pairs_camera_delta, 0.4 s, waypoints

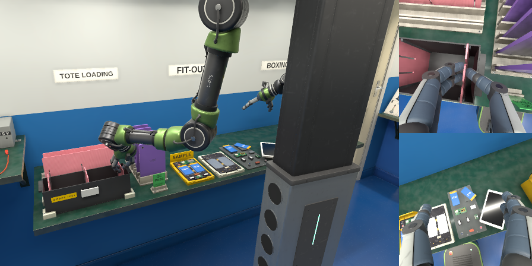R 309 -135 1509, -23 47 85, 96 -1 26, 126, tips 0 -75 146, 12 74 147, -12 74 147. L -339 151 1222, -33 68 65, 86 -7 51, 0, tips 0 8 145, 12 -10 147, -12 -9 147. Base. Camera 1542, 3 -93 -37

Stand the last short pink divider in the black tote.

R: position x=+0 y=+0 z=+0 rotation rx=-0.1 ry=+0.0 rz=+0.0 | L: position x=+1 y=+1 z=+1 rotation rx=+0.0 ry=+0.1 rz=-0.2 grip=+19 thumb thumb_x=+0 thumb_y=+12 thumb_z=+0 index index_x=+0 index_y=-8 index_z=+0 middle middle_x=+0 middle_y=-8 middle_z=+0 | base forward=+0 left=+0 turn_left=+0.0
